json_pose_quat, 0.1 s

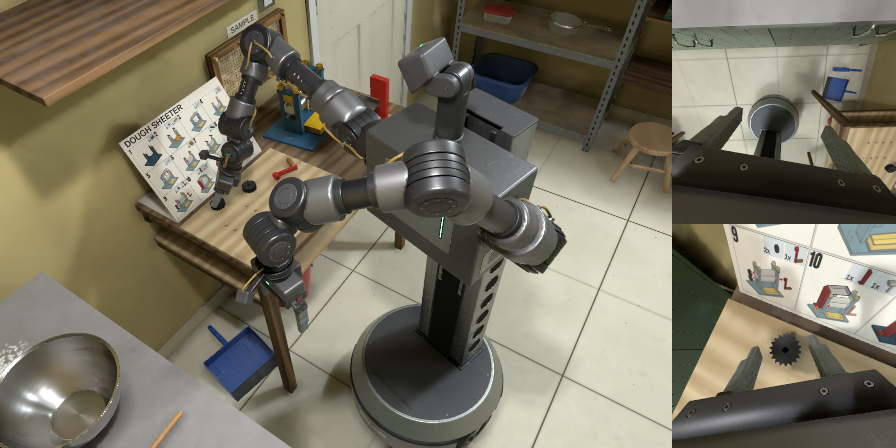R 345 -655 54, 38 -32 -87, -64 -77 1, 64. L 528 7 328, 0 0 -100, 0 -100 0, 110. Base. Camera 810 557 1213, -42 -54 -73, -75 65 -5
{"right": {"position": [0.345, -0.655, 0.054], "rotation": [0.090, 0.909, -0.326, 0.242], "gripper": 0.064}, "left": {"position": [0.528, 0.007, 0.328], "rotation": [0.000, -1.000, 0.000, 0.000], "gripper": 0.110}, "base": [0.000, 0.000, 0.000]}

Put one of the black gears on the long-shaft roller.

{"right": {"position": [0.345, -0.654, 0.032], "rotation": [0.091, 0.909, -0.326, 0.243]}}
